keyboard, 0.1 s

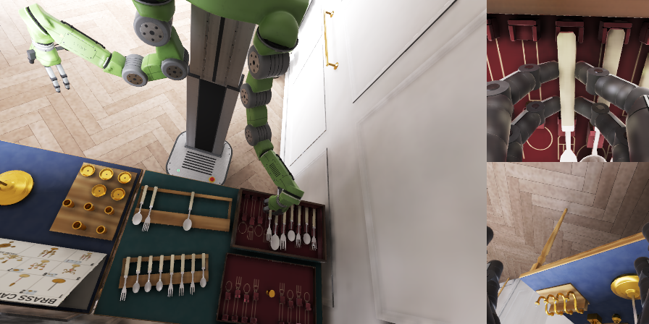R -613 839 719, -31 95 -2, 73 23 -65, 126, tips 18 -74 147, 18 74 147, -18 74 147, -18 -74 147. L 378 1053 269, -1 100 -1, 99 0 -13, 8, tips 19 11 147, 18 -13 147, -18 -12 147, -18 12 146. Base. Camera 1100, 20 88 43, 97 -22 0

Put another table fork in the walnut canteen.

L> f4 w1 e1 x8
